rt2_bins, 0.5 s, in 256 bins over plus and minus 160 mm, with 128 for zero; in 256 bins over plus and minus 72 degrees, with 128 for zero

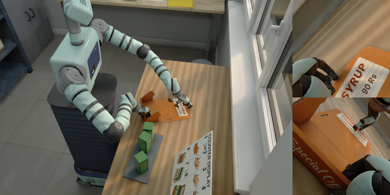R 357 -83 14, -5 -1 -100, 95 30 -5, 4, tips 13 34 104, 18 50 104, 4 52 103. L 587 27 5, -10 0 -99, -99 -5 10, 33, tips 12 -9 91, 12 -73 92, 5 -37 62. Base. Camera 521 -1025 1161, -11 69 -71, 99 13 -2

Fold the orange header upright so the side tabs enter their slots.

0 128 128 128 128 128 128 255 128 128 128 128 128 128 128 128 128 126 128 147 128 125 128 199 128 128 128 128 130 127 128 128 128 128 128 128
